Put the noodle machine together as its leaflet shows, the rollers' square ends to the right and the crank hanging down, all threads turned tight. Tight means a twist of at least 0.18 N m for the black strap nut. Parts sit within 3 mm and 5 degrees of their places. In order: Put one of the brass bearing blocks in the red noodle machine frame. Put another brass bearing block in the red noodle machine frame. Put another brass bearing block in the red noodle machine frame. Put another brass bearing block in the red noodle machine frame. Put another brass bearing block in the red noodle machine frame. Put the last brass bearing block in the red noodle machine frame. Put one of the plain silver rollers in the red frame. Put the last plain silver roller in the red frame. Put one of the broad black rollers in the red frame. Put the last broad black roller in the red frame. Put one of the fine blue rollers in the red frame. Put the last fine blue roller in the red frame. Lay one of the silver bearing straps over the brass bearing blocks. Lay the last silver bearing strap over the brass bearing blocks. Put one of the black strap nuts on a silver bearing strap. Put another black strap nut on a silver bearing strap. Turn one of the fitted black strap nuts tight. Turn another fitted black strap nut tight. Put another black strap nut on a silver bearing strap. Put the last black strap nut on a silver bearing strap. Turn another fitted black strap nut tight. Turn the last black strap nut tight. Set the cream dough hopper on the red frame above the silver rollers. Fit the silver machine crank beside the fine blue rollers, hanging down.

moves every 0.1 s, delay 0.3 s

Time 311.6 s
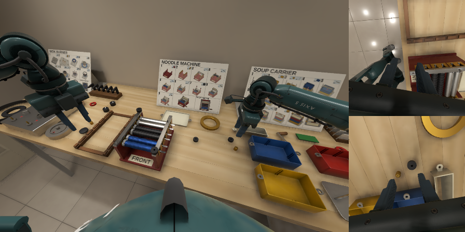C543 R572603335500600500527500596044e620549277 L422570316500600500554500584036e372531263 E500542

hold
R499506504500499500500
R498514508
R498522509e495505506
R498526507e495507505
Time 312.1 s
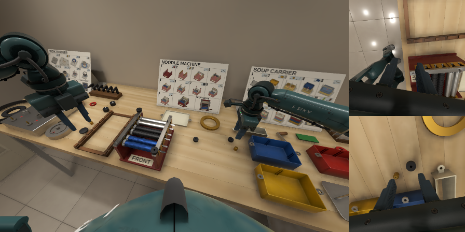C543 R572605335500600500527500596044e621549277 L422570316500600500554500584036e372531263 E500542

R499526503e496508503
R499523501
R500517500
R500511500
R500505500
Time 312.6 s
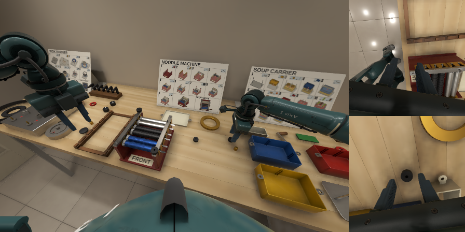C543 R572618338500600500526500596044e618554280 L422570316500600500554500584036e372531263 E500542

hold
hold
hold
R500500500500499500460
R500500500500499500460
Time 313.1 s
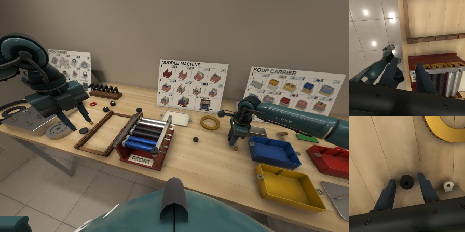C543 R572622338500600500526500596044e617555280 L422570316500600500554500584036e372531263 E500542

R500500500500500500460
R500500500500500500467
hold
hold
R500494500
R500485500
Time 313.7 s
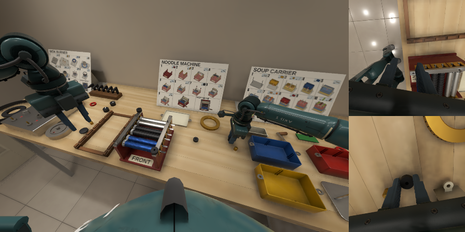C543 R572622338500600500526500597025e617555280 L422570316500600500554500584036e372531263 E500542

R500472500
R501460500
R501454499500498500500
R501455498500494500500
R501461494500485500500
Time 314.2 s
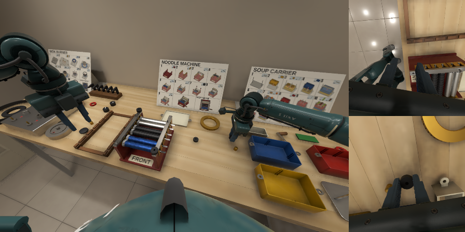C543 R572616338500600500525500597024e618553279 L422570316500600500554500584036e372531263 E500542

R503468490499473500500
R504474486499463500500
R504478484500457500500
R504480482500455500500
R505481482500454500500e509491487
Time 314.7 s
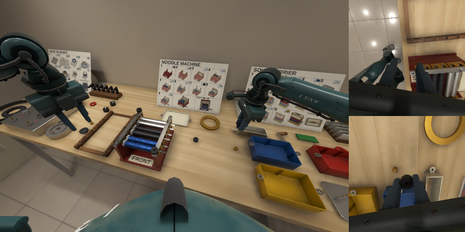C543 R573593336500600500502500600024e620545278 L422570316500600500554500584036e372531263 E500542

R505482483500453500500e508491488
R505481482500452500500 L500500500
R504480482500453500500
R504481482499453500500
R504483484499457500500
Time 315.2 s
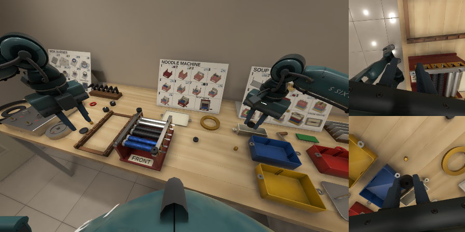C543 R575581326500600501421499561024e626540270 L422570316500600500554500584036e372530263 E500542

R504485487500463500500
R503489490500472500500
R502492493500481500500
R501496496500489500500
hold
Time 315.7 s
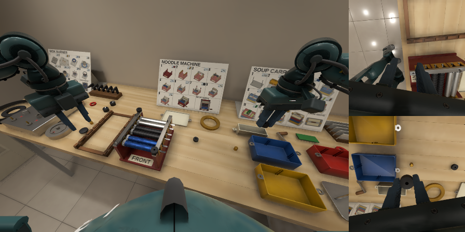C543 R577572317500600500400500493024e628539266 L422570316500600500554500584036e372530263 E500542

R500500500
R500500500
hold
L505501501500498500508
L515503503500494500500
L529506505500490500500
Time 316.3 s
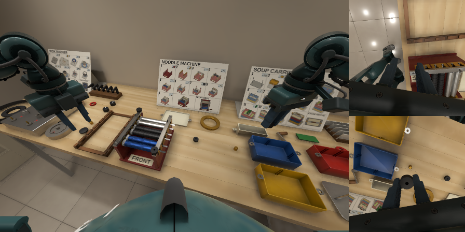C543 R578570315500600500403500474024e628538264 L422570316500600500554500584036e372530263 E500542

L542509508500485500500
L549511509500482500500
L550511509500482499500e528491537
L551510509500482499500
L551510509501481499500
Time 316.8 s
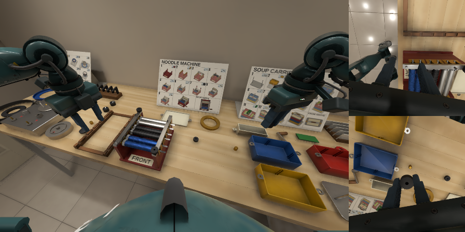C543 R578570315500600500403500474024e628538264 L437573319499600500537500593044e379528276 E500542

L552511509501481500500
L551511510500481500500
L551511510500481499500
L551511509500481499500e543499525
L551510509501481499500e546498522
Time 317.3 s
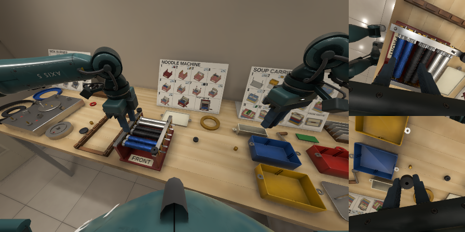C543 R578570315500600500403500474024e628538264 L464579324499600500503500600044e399526296 E500542

L551510510501481500500e547500519
L551511510500481500500e549503516
L552511510500481499500
L552511509501482499500
L551510509501482500500
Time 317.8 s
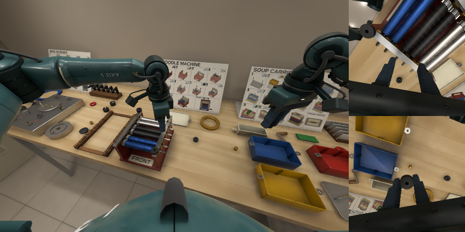C543 R578570315500600500403500474024e628538264 L492585329499600500468500595044e425526307 E500542

L548513509501482500500
L543517509501484499500
L534522507501487499500
L523528505500491500500
L512528503
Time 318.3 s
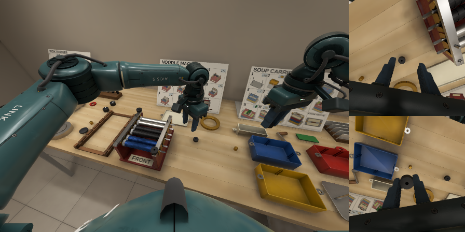C543 R578570315500600500403500474024e628538264 L517591334500600499440500580044e447530310 E500542

L504521502501499499500
L500511501
L499504500
L500501500500500500500
hold
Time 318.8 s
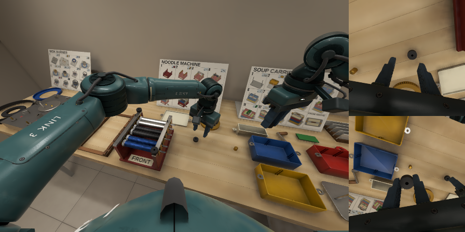C543 R578570315500600500403500474024e628538264 L529604336500600500430500571044e460538309 E500542

hold
L498506504
L496514507
L495522508
L496526506
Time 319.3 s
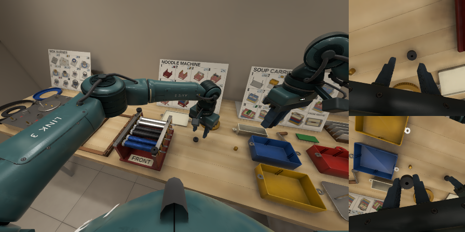C543 R578570315500600500403500474024e628538264 L528605336500600500429500571044e460538309 E500542

L498526503
L500523500
L500516500
L500511500
hold
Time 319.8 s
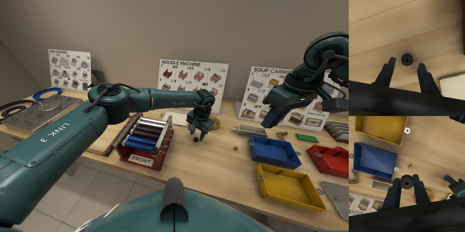C543 R578570315500600500403500474024e628538264 L526617339500600500429500571044e461546308 E500542

hold
L500500500
hold
L500500500499500500460
L500500500499500500460
L500500500500500500460
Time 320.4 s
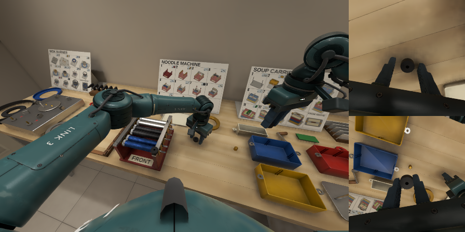C543 R578570315500600500403500474024e628538264 L526621339500600500429500571044e461548308 E500542

L500500500500500500466
hold
hold
L500498500
L500490500
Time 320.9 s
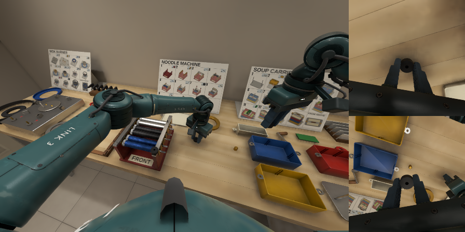C543 R578570315500600500403500474024e628538264 L526621339500600500429500571025e461548308 E500542

L500479500
L500466501
L500457501
L500458500
L500465500
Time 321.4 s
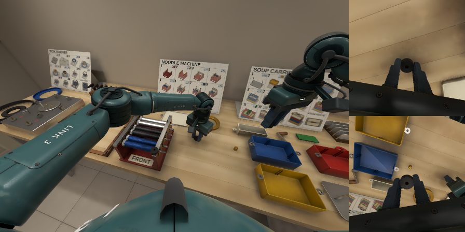C543 R578570315500600500403500474024e628538264 L527615339500600499429501571024e460543309 E500542

L500475500
L500484500
L499493500
hold
L500500500
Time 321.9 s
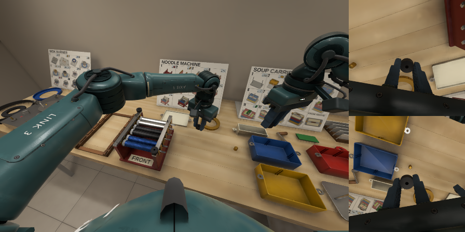C543 R578570315500600500403500474024e628538264 L527597339500600500429501571024e459535309 E500542

hold
L500498500
L499490500500499500500
R499500501 L495481499500496500500
R491501504 L485477496500489501500
R481503508 L475479492500481501500
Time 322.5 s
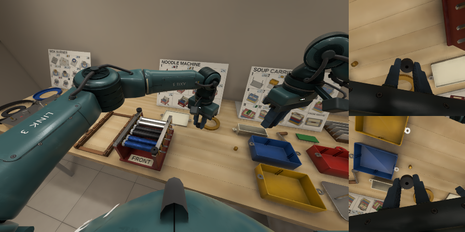C543 R578570315500600500403500474024e628538264 L526595339500600499429501571024e459534309 E500542

R469505513e485496527 L464487489500474500500
R460507518e479497535 L457495487500469500500e452486499
R455507520 L452499486500465500500
R454508520 L450499485499463501500
R455508520 L450500485499463501500
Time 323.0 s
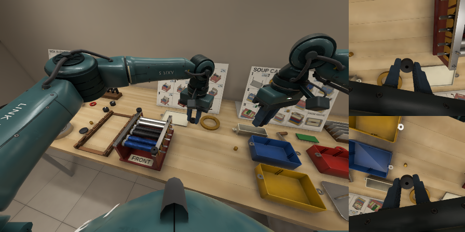C543 R570571319500600500403500474024e624538272 L516585336500600500413500550024e446526309 E500542

R455507520500500500500 L450499485499463501500
R454507520 L449499485500463500500
R454508520 L449500485500463500500
R454508520 L450500485499463501500
R454508521 L450500484499462501500
